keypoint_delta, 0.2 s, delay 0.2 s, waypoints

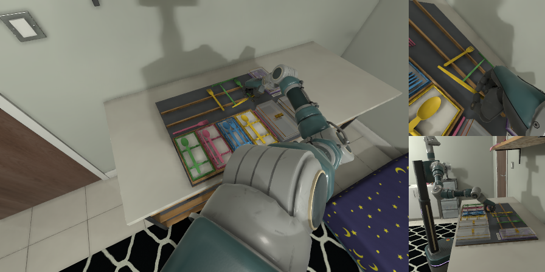R 214 578 624, -4 100 4, -63 -5 77, 0, tips 17 37 106, 19 54 107, 7 45 64, -10 42 58, -22 41 52. Base. Head -56 55. Camera 657, 0 82 57, 100 0 0

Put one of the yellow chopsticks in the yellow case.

R497501502501499500501499500t500503499i500497499m500499501r500499501l500499500 B548586499 E501500
